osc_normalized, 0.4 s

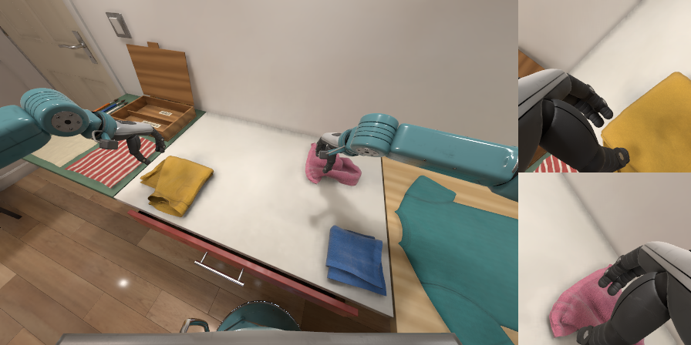R 559 -206 219, 5 1 -100, 100 3 5, 55, tips 15 12 124, 21 82 125, 4 82 125. L 553 322 255, -1 0 -100, -94 34 1, 40, tips 15 -19 124, 21 -74 125, 4 -74 125. Base. Head 0 50. Camera 172 0 624, 64 0 -77, 0 -100 0

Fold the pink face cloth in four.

[0.042, -0.007, -0.001, 0.000, 0.014, 0.110, -0.13, 0.000, 0.000, 0.000, 0.000, -0.009, 0.000, 0.000, -0.007, 0.000, 0.000, 0.000, 0.000, 0.000, 0.000, 0.000, 0.16, 0.000, 0.000, 0.000, 0.000, 0.000, 0.000, 0.000, 0.000, 0.000, 0.000, 0.002, 0.000, 0.000, 0.000]
